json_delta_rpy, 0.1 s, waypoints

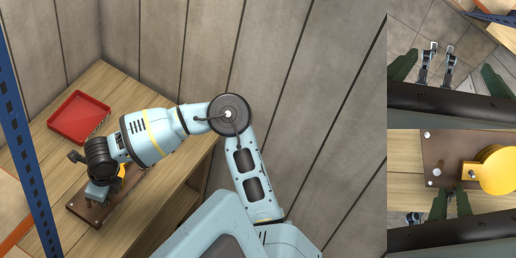R 502 -395 916, 1 -1 -100, -9 -100 0, 16. L 430 -40 1075, 0 0 -100, 0 -100 0, 110. Base. Camera 238 244 2231, 5 -57 -82, -97 -21 8

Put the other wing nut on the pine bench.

{"right": {"position": {"x": -2.5, "y": 4.2, "z": -34.5}, "rotation": {"roll": 0.0, "pitch": 0.0, "yaw": 3.2}, "grip": 0.00}, "left": {"position": {"x": 0.1, "y": 0.0, "z": 0.0}}, "base": {"forward": 0.4, "left": 0.1, "turn_left": 0.0}}
